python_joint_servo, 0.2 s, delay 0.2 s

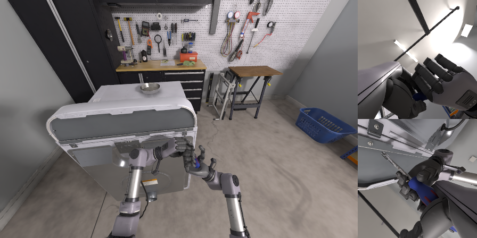R joints 17 -1 93 129 -64 103, 545 -52 971, 13 14 98, 16 97 -16, 14, tips 24 10 123, 21 40 75, 5 39 78, -11 37 72, -27 36 65. L joints 34 -6 79 103 -76 -72, 583 -55 906, 11 -96 -26, 0 26 -96, 15, tips 15 -31 124, 22 -63 126, 5 -61 125, -11 -53 121, -30 -56 109. Torso joints 262. Base. Head 0 40. Camera 245 0 1385, 77 0 -64, 0 -100 0
right.servo_j([0.298, -0.013, 1.629, 2.243, -1.125, 1.798])
right.gripper.move(0.014)
right.move_thumb(0.024, 0.010, 0.123)
right.move_index(0.021, 0.040, 0.075)
right.move_middle(0.005, 0.039, 0.078)
right.move_ring(-0.011, 0.037, 0.072)
right.move_little(-0.027, 0.036, 0.065)
left.servo_j([0.597, -0.097, 1.377, 1.796, -1.324, -1.256])
left.gripper.move(0.015)
left.move_thumb(0.015, -0.031, 0.124)
left.move_index(0.022, -0.063, 0.126)
left.move_middle(0.005, -0.061, 0.125)
left.move_ring(-0.011, -0.053, 0.121)
left.move_little(-0.030, -0.056, 0.109)
torso.move(0.262)
base.move(0.000, 0.000, 0.000)
head.move(0.001, 0.698)

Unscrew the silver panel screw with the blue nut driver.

right.servo_j([0.300, -0.014, 1.628, 2.244, -1.126, 1.796])
right.gripper.move(0.023)
right.move_index(0.021, 0.049, 0.092)
right.move_middle(0.005, 0.049, 0.096)
right.move_ring(-0.011, 0.045, 0.091)
right.move_little(-0.028, 0.043, 0.080)
left.servo_j([0.597, -0.097, 1.376, 1.797, -1.324, -1.258])
left.gripper.move(0.000)
left.move_thumb(0.020, -0.062, 0.111)
left.move_index(0.020, -0.040, 0.117)
left.move_middle(0.005, -0.051, 0.120)
left.move_ring(-0.011, -0.051, 0.120)
